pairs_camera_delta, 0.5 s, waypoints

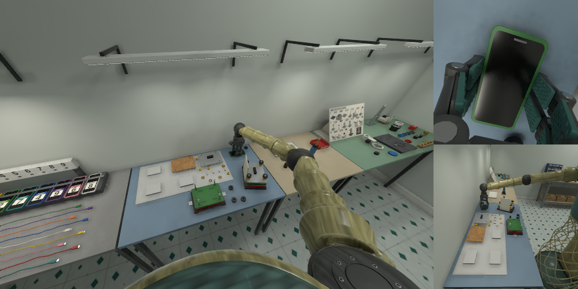R 166 63 1195, 0 77 64, -25 -62 75, 64. Base. Camera 829, 0 -77 -64

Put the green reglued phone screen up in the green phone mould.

position x=-37 y=+10 z=-79 rotation rx=+0.0 ry=+0.2 rz=+0.1 grip=-10 | base forward=+0 left=+0 turn_left=+0.0
